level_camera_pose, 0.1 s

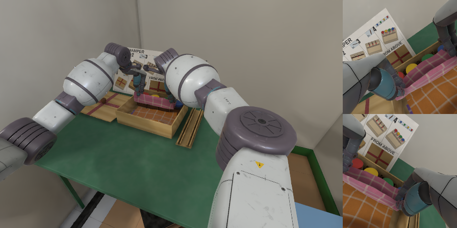R 9 453 728, -2 100 -7, 37 7 92, 0, tips 21 52 151, 29 67 154, 6 64 152. L -167 452 797, -3 100 -7, -37 -7 -93, 0, tips 20 -48 154, 30 -63 155, 5 -60 154. Base. Camera 1376, 1 60 80, 100 -1 0
R502613432498600493537507592000t500500500i500500500m500500500 L458613449497600493463493407000t500500500i500500500m500500500 B500500500

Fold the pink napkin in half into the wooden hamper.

R500617428497600491537510592000t504520492i500484493m501496498 L456617445497600491462490408000t505469487i498520491m501507496
